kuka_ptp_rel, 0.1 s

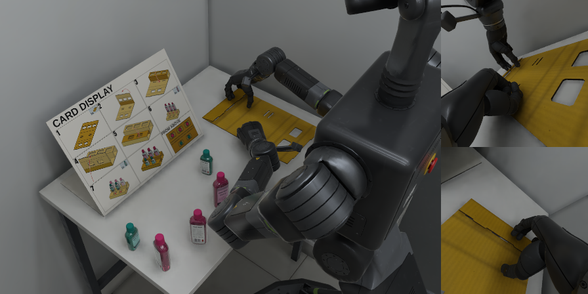R joints 23 17 2 77 18 -65 -5, 546 -341 22, -2 0 -100, 100 -2 -2, 59, tips 15 9 124, 24 84 125, 7 83 126, -10 40 66, -21 39 60. L joints 34 -5 -84 65 -33 -33 80, 418 -233 -8, 36 -34 -87, -68 54 -49, 0, tips 34 -68 98, 21 -43 63, 6 -41 64, -10 -37 58, -22 -37 55. Torso joints 381. Base. Camera -162 697 1074, 42 -56 -71, -79 -61 0

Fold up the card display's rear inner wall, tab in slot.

R: PTP_REL {A1 0.79, A2 0.08, A3 -0.24, A4 -0.24, A5 -0.23, A6 -0.93, A7 0.16}
R: GRIP(56.3)
